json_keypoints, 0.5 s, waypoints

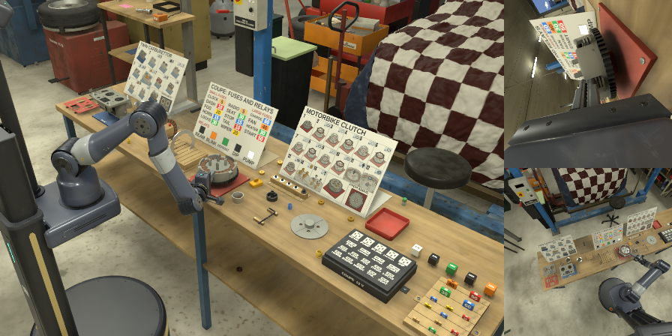R 471 -263 78, 87 49 -8, -7 -3 -100, 2. Base. Camera -509 -1438 1099, 60 59 -55, 70 -72 0
{"arm": {"points": [366.4, -321.4, 87.6, 471.6, -262.6, 89.5, 470.0, -263.3, 67.1]}, "base": [0.0, 0.0, 0.000]}

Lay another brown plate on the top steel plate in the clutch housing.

{"arm": {"points": [358.5, -325.8, 87.6, 464.2, -266.8, 97.1, 461.6, -268.0, 59.7]}}
